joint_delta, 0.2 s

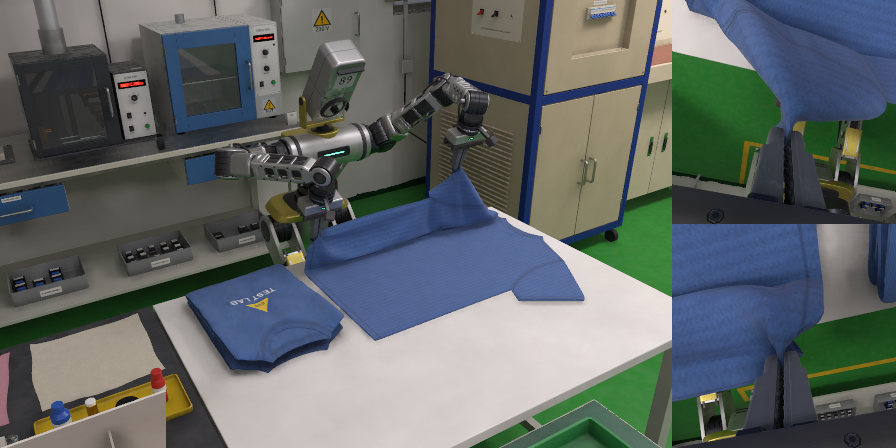R joints 115 40 -108 81 -59 107 -140, 440 -239 107, -33 1 -94, -1 -100 0, 3. L joints 135 26 -130 65 -39 111 -152, 451 227 209, -32 0 -95, 0 -100 0, 4. Torso joints 235. Base. Camera 1801 -905 854, -80 43 -43, 49 87 -3

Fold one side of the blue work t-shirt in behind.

R515528499556502486530498 L541543506594502478543499 B500500500
